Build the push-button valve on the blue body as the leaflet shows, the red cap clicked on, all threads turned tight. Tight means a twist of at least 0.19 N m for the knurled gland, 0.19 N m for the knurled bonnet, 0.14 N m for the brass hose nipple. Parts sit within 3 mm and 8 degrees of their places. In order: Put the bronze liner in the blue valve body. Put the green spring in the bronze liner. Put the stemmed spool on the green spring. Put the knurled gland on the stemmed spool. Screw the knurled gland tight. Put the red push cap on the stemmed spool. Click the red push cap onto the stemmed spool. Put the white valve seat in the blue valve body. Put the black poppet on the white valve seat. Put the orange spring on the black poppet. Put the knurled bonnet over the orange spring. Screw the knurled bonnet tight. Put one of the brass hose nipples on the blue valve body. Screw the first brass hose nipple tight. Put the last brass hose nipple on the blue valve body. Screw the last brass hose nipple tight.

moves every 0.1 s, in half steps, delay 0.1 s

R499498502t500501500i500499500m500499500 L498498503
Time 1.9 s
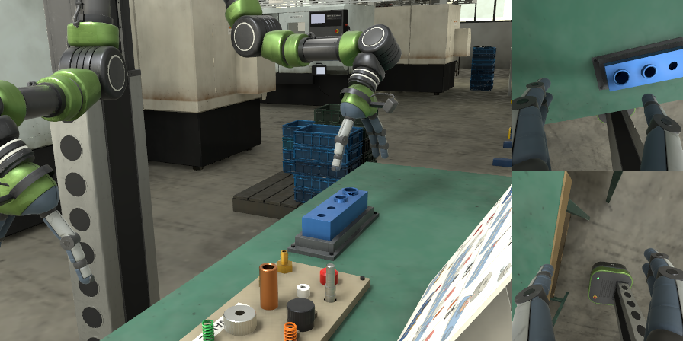C516 R420583414500600493401501512126t500425646i512574647m488574647e420522505 L552571519502600498425500434126t500575645i512426647m488426647e499508589

R508494509t500509500i500491500m500491500 L504498514498498499500
R526490519498500499500t500512500i500488500m500488500 L515498530498494496500
R552482537498498496500t500511500i500489500m500489500 L530494556494486494500
R577476554496498495500t500510499i500490499m500490499 L542490584492480491500
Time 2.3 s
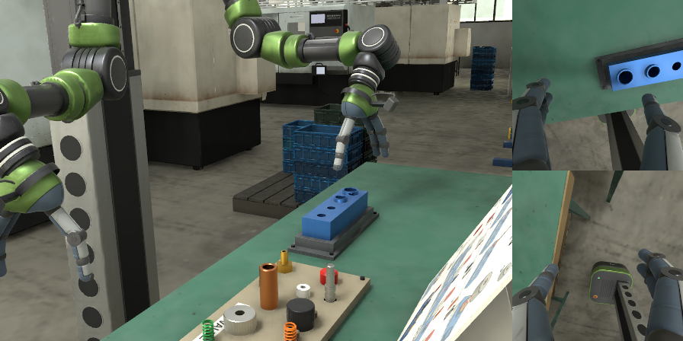C516 R424582416501600492401502512109t500436646i512562647m488562647e421522508 L554571522504600496427500431126t500575645i512426647m488426647e498510592

R595468567495498493500t500511500i500489500m500489500 L545488607491476488500
R604466572495498493500t500511500i500489500m500489500 L544484620492474486500
R608466574495498493500t500512500i500488500m500488500 L537480623492472486500
R606466573495498493500t500511500i500489500m500489500 L529476625493472484500
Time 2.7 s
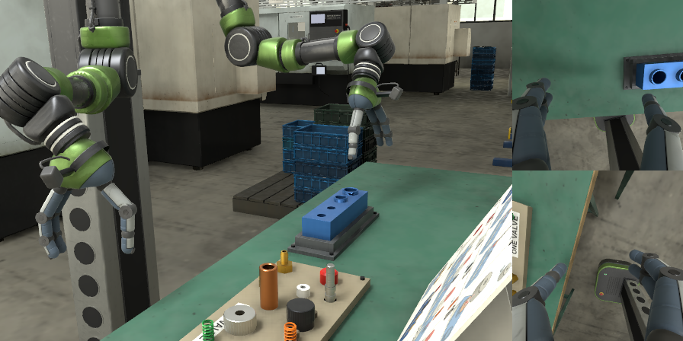C516 R442576428505599489401506510084t500449646i512550647m488550647e423523522 L562569542512599492439501421126t500575645i512426647m488426647e491516604

R607466571493498492500t500511500i500489500m500489500 L520472625493472484500
R607466571493498492500t500511500i500488500m500488500 L513468625494472483500
R605468570495498493500t500512500i500488500m500488500 L504464625494472483500
R602468568495498493500t500512500i500488500m500488500 L495460624496472484500
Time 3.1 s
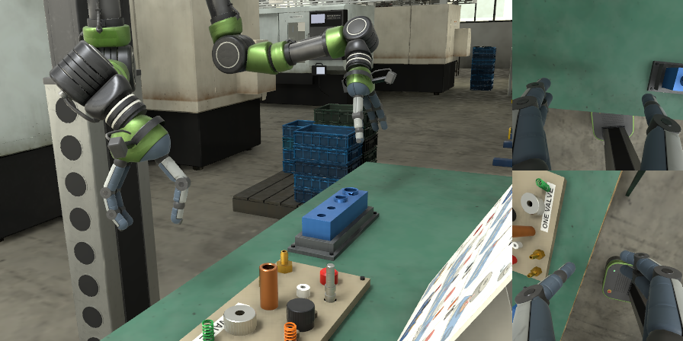C516 R461570440508599486401510509057t500462646i512536647m488536647e419522534 L566563564524597490454502411126t500575645i512426647m488426647e480521615

R588474560495498493500t500512500i500488500m500488500 L487456619496472484500
R567480548497498494500t500505499i500496499m500496499 L482454612497472485500
R541486528499498495500t500515496i500488497m500488497 L478458594498476487500
Rt500504499i500497499m500497499 L481466570499482490500
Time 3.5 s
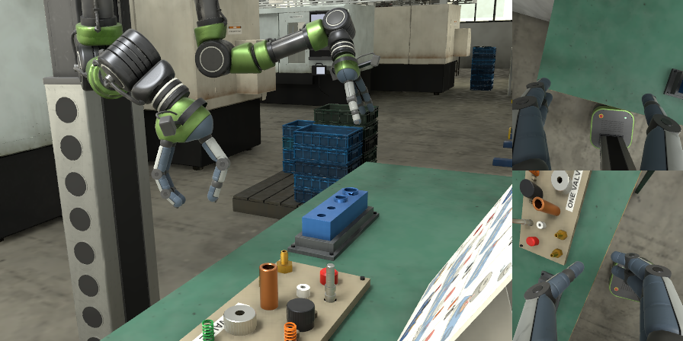C516 R474566449512598483401513508036t500473645i512526646m488526646e414521537 L563556584534594492469503405126t500575645i512426647m488426647e468523621

R505498503t500514496i500489498m500489498 L487478543500490493500
Rt500497501i500502501m500502501
Rt500496502 L496496507501498498500
Ri500504502m500504502
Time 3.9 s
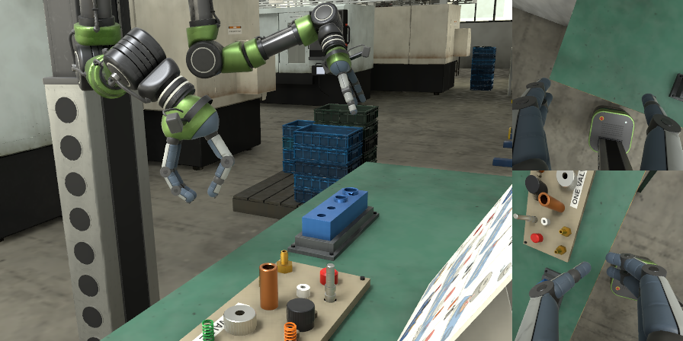C516 R475566449512598484401514507027t500478644i512522646m488522646e414521537 L562553589537593494474504404126t500575645i512426647m488426647e464523622

Ri500502501m500502501
R497498501
hold
R497498501
R496498500 L497498501
hold
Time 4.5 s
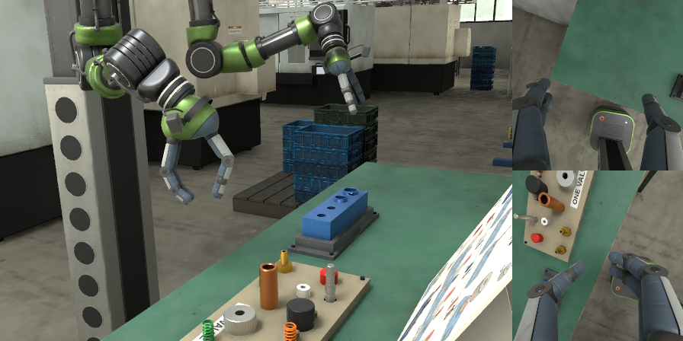C516 R475566449513598484401514507032t500475646i512524647m488524647e414521537 L562553589537593494474504404126t500575645i512426647m488426647e463523622

hold
hold
B500499501
B499492507
B496480519
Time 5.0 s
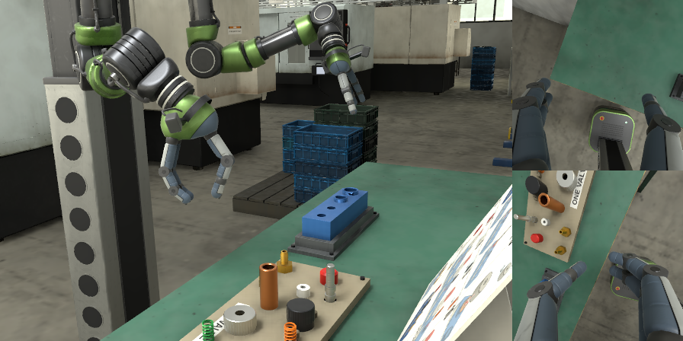C516 R475566449513598484401514507032t500475646i512524647m488524647e414521536 L562553589537593494474504404126t500575645i512426647m488426647e463523621

R497500498 B494467532
B493455542
B492446549
B491440555
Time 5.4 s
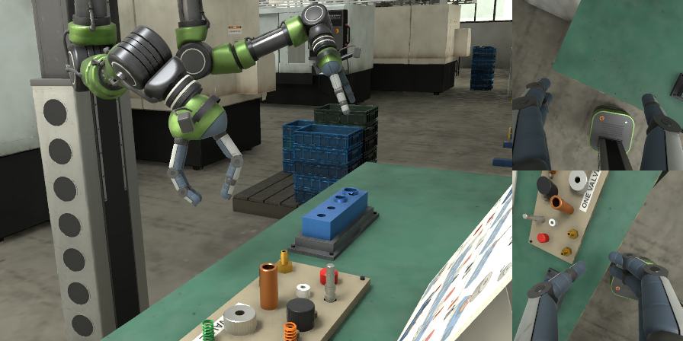C516 R480565442514598485401514497032t500475646i512524647m488524647e410521520 L553553590537593497484504401126t500575645i512426647m488426647e449523610

B491438558
B491440557
B492445552
B493453544
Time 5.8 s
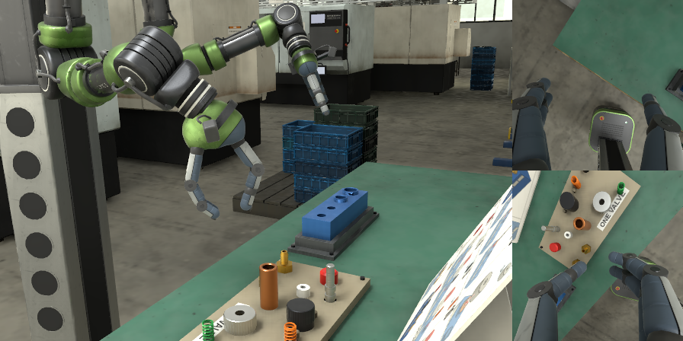C516 R489566431516598487402514483032t500475646i512524647m488524647e408521502 L539552587538593503498504400126t500575645i512426647m488426647e436523595

B494464535
B496476523
B498489511
hold
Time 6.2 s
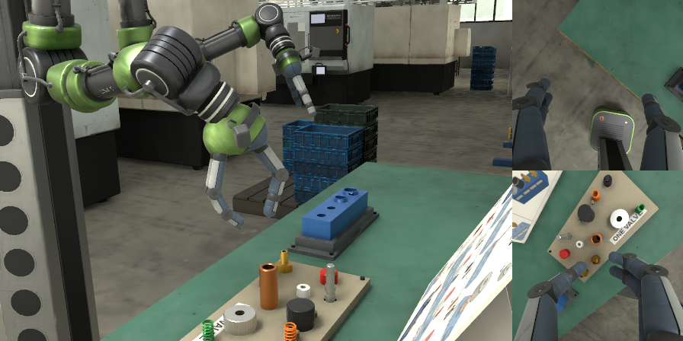C516 R497566423517598489405514472032t500475646i512524647m488524647e408521485 L529552585537593508509505401126t500575645i512426647m488426647e426523582

hold
hold
hold
hold
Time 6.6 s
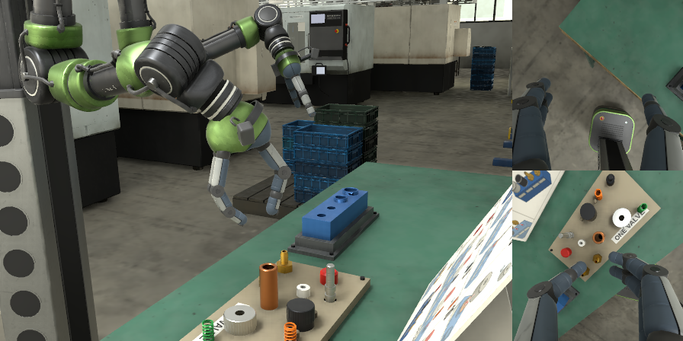C516 R497566425517598489405514472032t500475646i512524647m488524647e408521486 L529553587537593507509504401126t500575645i512426647m488426647e426523582

hold
R497492497e500492500 L497490497e500492500
R498480501e500482500 L498480501e500482500
R498472504e500472500 L498472504e500472500
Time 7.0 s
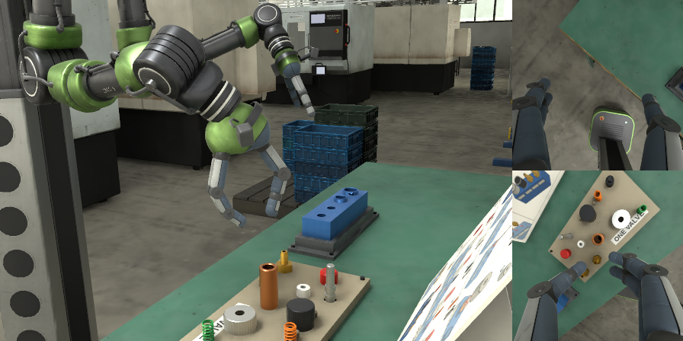C516 R497565424517598489405514472032t500475646i512524647m488524647e408520485 L529552585537593507509504401126t500575645i512426647m488426647e426522582

R498476504e500478500 L498478504e500478500
hold
hold
hold
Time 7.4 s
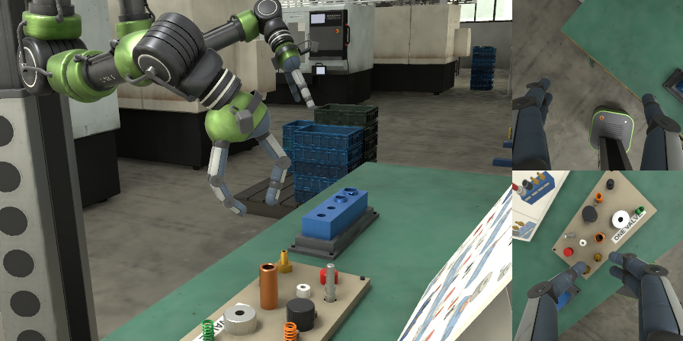C516 R497562425517598489405514472032t500475646i512524647m488524647e408517486 L529549586537593507509504401126t500575645i512426647m488426647e425519582

E503501
E521509
E548520
E572530
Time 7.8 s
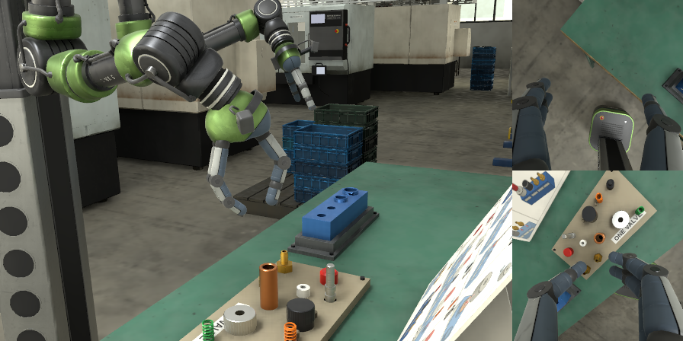C516 R497562425517598489405514472032t500475646i512524647m488524647e408517486 L529549586537593507509504401126t500575645i512426647m488426647e426519582

E577533
R497500499 E560525
hold
hold
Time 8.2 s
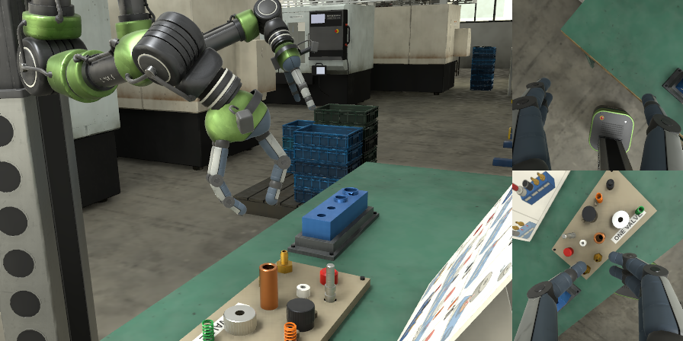C516 R497562425517598489405514472032t500475646i512524647m488524647e408517486 L529549586537593507509504401126t500575645i512426647m488426647e426519582

hold
hold
hold
hold
R505514490504500505500
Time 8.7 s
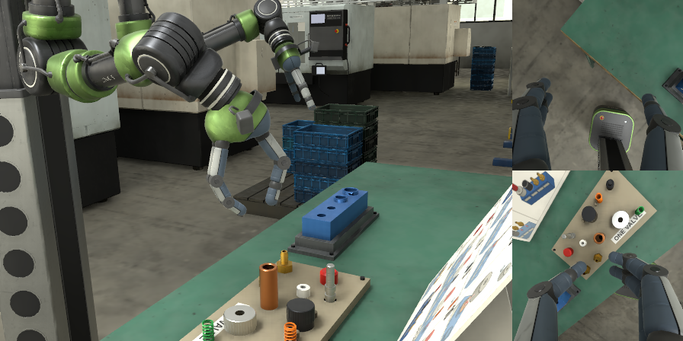C516 R497562424517598489405514472032t500475646i512524647m488524647e408517486 L529549586537593507509504401126t500575645i512426647m488426647e426519582

R512534479506498511500
R521560463510498518500
R526576457514498523500
R522578465514498523500
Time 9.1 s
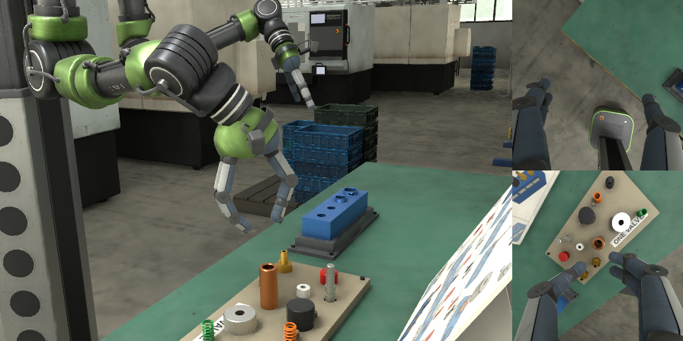C516 R500571420509599494404507472032t500475646i512524647m488524647e416519478 L529549586537593507509504401126t500575645i512426647m488426647e426519582

R512568479513498519500
R504552492
R499536498
R497526503
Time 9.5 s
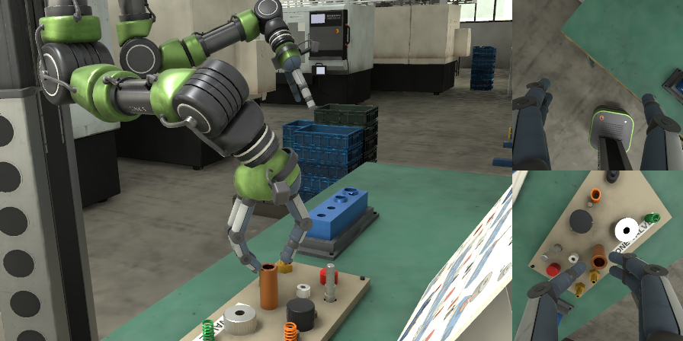C516 R502581417500600500404500471032t500475646i512524647m488524647e422519472 L529549586537593507509504401126t500575645i512426647m488426647e426519582

R499516503
R498512501
R500508500
hold
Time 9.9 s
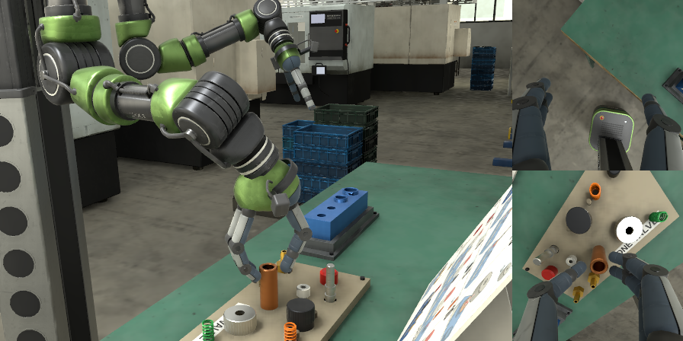C516 R501584417500600500404500471032t500475646i512524647m488524647e423519472 L529549586537593507509504401126t500575645i512426647m488426647e426519582

R498500501
hold
hold
hold
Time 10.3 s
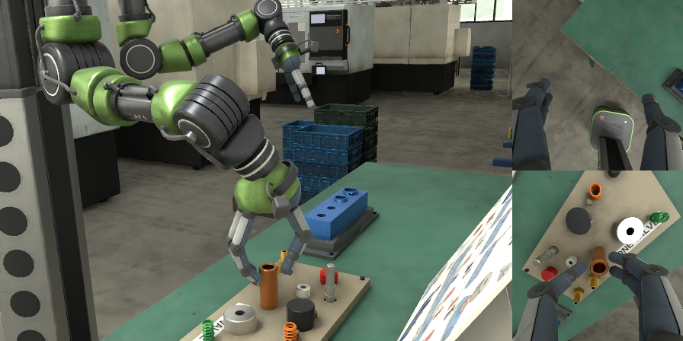C516 R502585417500600500404500471032t500475646i512524647m488524647e423519472 L529549586537593507509504401126t500575645i512426647m488426647e426519582

hold
R499500503
hold
hold
hold
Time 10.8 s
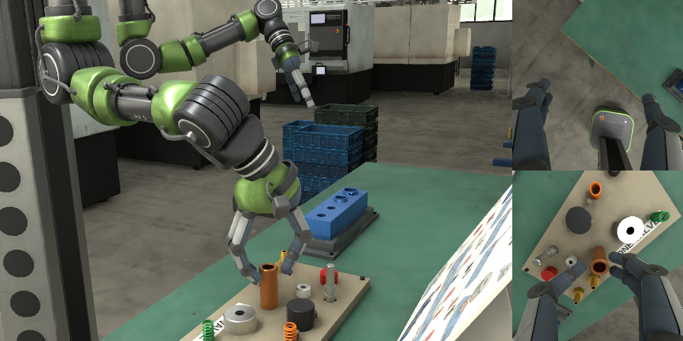C516 R502585417500600500404500471032t500475646i512524647m488524647e423519472 L529549586537593507509504401126t500575645i512426647m488426647e425519582

Rt500505500i500496500m500496500
Ri500495500m500495500
Rt500505500i500495500m500495500
Rt500505500i500495500m500495500
Rt500505500i500495500m500495500
Rt500505500i500499500m500495500
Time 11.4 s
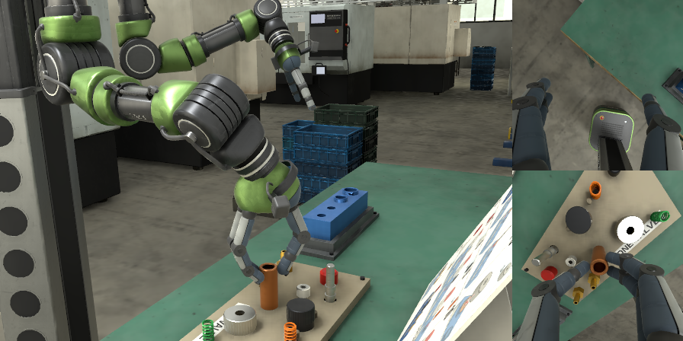C516 R502585417500600500404500471021t500481646i512519647m488518647e423519472 L529549586537593507509504401126t500575645i512426647m488426647e426519582

Rt500501499i500498499m500499499
Rt500506497i500495498m500496498
Rt500511495i500490497m500492497
Rt500515494i500488496m500489496
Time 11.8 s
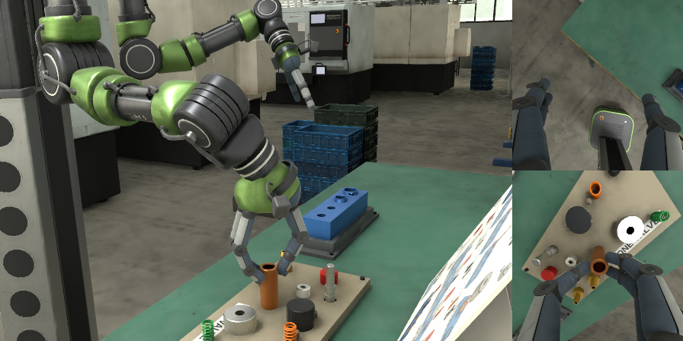C516 R502585417500600500404500471018t500482645i512519647m488517646e423519472 L529549586537593507509504401126t500575645i512426647m488426647e426519582

R498494501
R499480503500498500500t500513495
R501462508i500488496
R512442528500496500500
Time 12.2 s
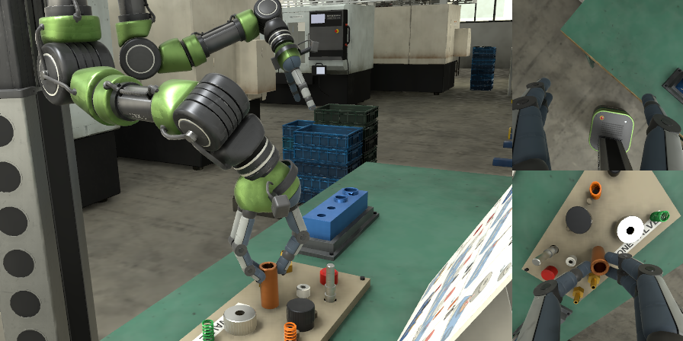C516 R502583417500600500404500471017t500484645i512518647m488517646e422519472 L529549586537593507509504401126t500575645i512426647m488426647e425519582

R523428549500494500500
R534426575500492500500
R542434591500492500500
R548446604500492500500
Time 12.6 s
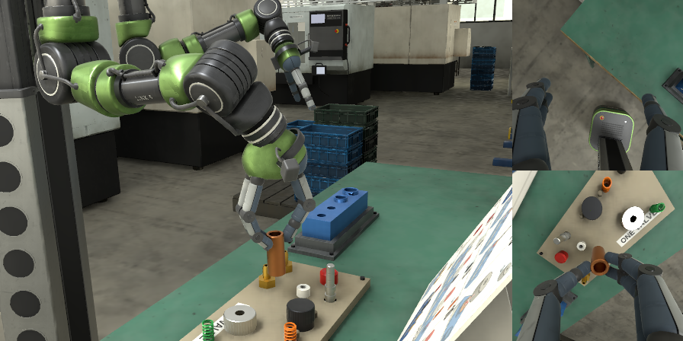C516 R506572426500600500406500467017t500484645i512518647m488517646e420519473 L529549586537593507509504401126t500575645i512426647m488426647e425519582

R552458609500492500500
R553466611500492500500
R553472613502492499500
R553476613502492499500
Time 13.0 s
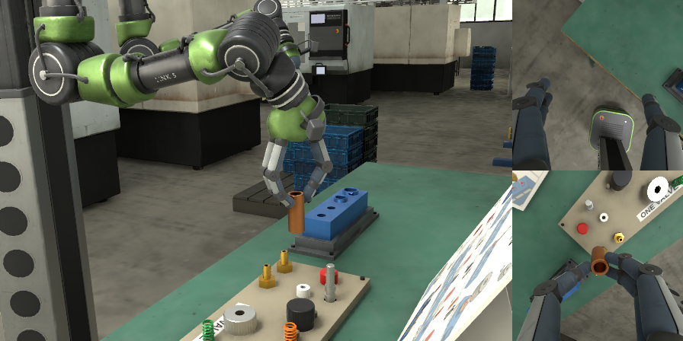C516 R514565443500600499407499463017t500484645i512518647m488517646e420519472 L529549586537593507509504401126t500575645i512426647m488426647e425519582

R553480613502492499500
R553484613502492499500
R554488615502492499500
R554492615501492497500
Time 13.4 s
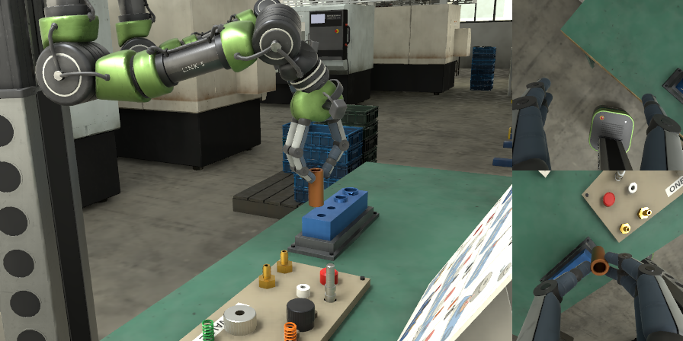C516 R525561465499600500409499458017t500484645i512518647m488517646e426519470 L529549586537593507509504401126t500575645i512426647m488426647e425519582

R554494615501492497500
R552496615502492499500
R553498613502492499500
R552502609500494500500
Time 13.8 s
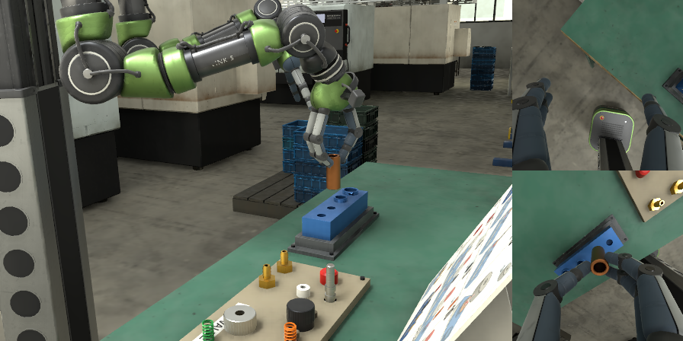C516 R534561483500600500411500454017t500484645i512518647m488517646e433519471 L529549586537593507509504401126t500575645i512426647m488426647e425519582

R547506600499494498500
R537510584502494499500
R528510564
R519510544502496499500
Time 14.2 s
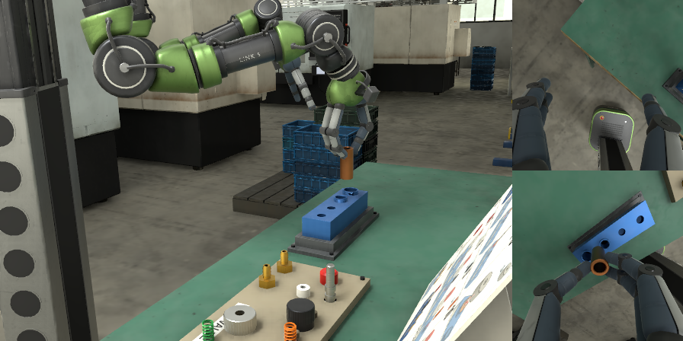C516 R543562501500600499413499451017t500484645i512518647m488517646e444517475 L529549586537593507509504401126t500575645i512426647m488426647e425519582

R512510530
R505512515
R502512506
R500508500
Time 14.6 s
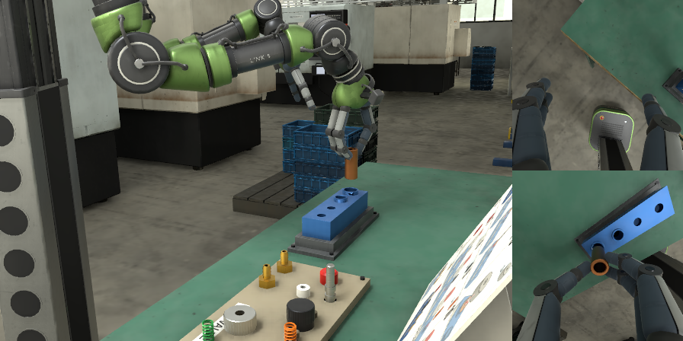C516 R546565508500600500414500449017t500484645i512518647m488517646e448516477 L529549586537593507509504401126t500575645i512426647m488426647e425519582

R498506501
hold
hold
hold
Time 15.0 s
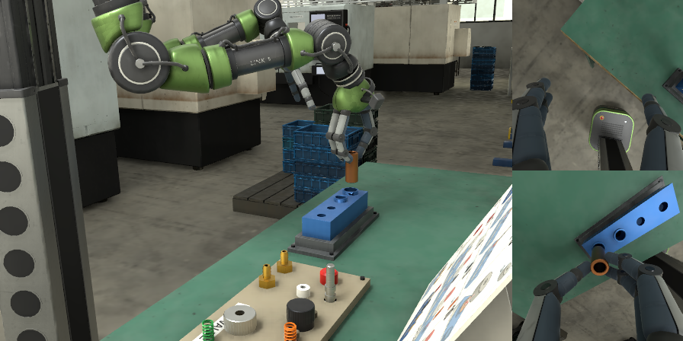C516 R546566508500600500414500449017t500484645i512518647m488517646e448516477 L529549586537593507509504401126t500575645i512426647m488426647e425519582

R497498499
R497502499498500501500
R498506501496500501500
R497510503494500502500
R497510503
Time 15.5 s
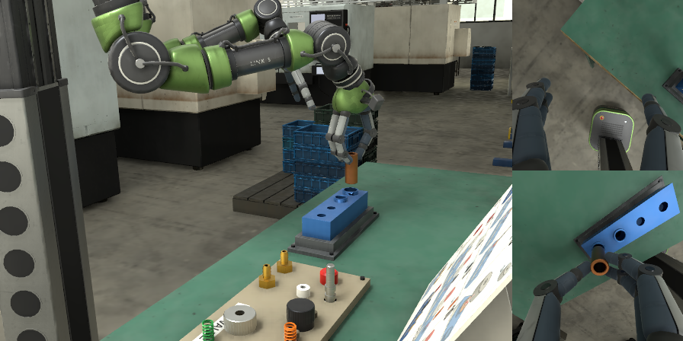C516 R546567508499600499414499449017t500484645i512518647m488517646e448516478 L529549586537593507509504401126t500575645i512426647m488426647e425519582

R498510501
R497510499
R497510499t500512496
R497512499
